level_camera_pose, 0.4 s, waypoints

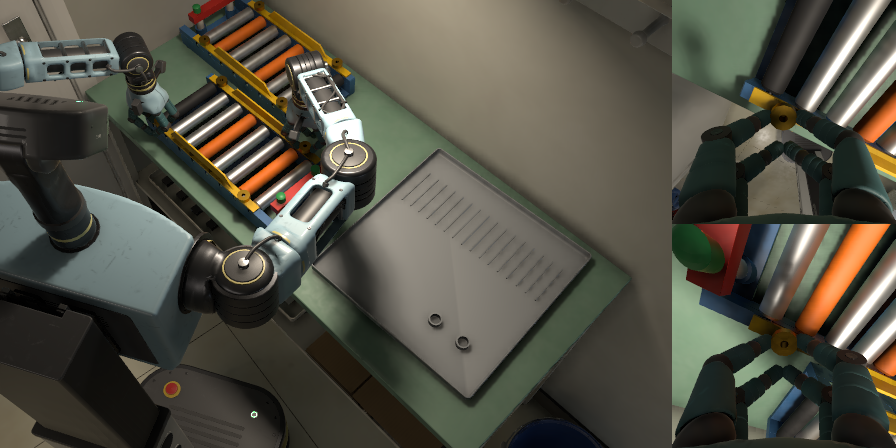R -59 1183 955, -2 100 2, -96 -2 29, 20, tips 18 -18 130, 19 19 131, -19 5 126, -19 -8 127. L -402 1183 993, -1 100 1, 95 1 -30, 20, tips 19 18 130, 19 -19 131, -19 -7 127, -19 6 127. Base. Camera 1264, 0 85 53, 100 0 0
R485796489498600502404498529020t500500500i500500500m500500500r500500500 L400796498499600501595501470020t500500500i500500500m500500500r500500500 B500500500

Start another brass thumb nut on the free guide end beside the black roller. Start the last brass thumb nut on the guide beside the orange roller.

R489796485499600502479498598006t500510497i500484494m500497499r500503499 L396796502499600500519500402006t500490497i500518493m500503499r500496499
